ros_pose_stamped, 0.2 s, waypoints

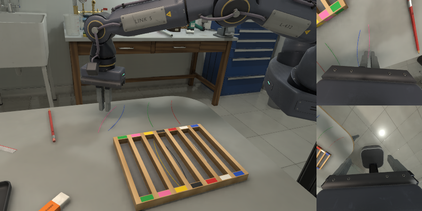R 444 31 1077, 0 0 -100, 0 -100 0, 110. L 652 417 839, 0 0 -100, 98 18 0, 8. Camera 336 927 1162, 25 -85 -47, -94 -32 8
right_pose: {position: {x: 0.4442, y: 0.0314, z: 1.0771}, orientation: {x: 1.000, y: 0.000, z: -0.001, w: 0.001}}
right_gripper: {position: 0.1100}
left_pose: {position: {x: 0.6518, y: 0.4175, z: 0.8393}, orientation: {x: 0.640, y: 0.768, z: -0.002, w: 0.000}}
left_gripper: {position: 0.0080}

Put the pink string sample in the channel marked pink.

right_pose: {position: {x: 0.4443, y: 0.0313, z: 1.0773}, orientation: {x: 1.000, y: 0.000, z: -0.001, w: 0.000}}
left_pose: {position: {x: 0.6518, y: 0.4171, z: 0.8138}, orientation: {x: 0.631, y: 0.775, z: 0.002, w: 0.000}}
left_gripper: {position: 0.0090}
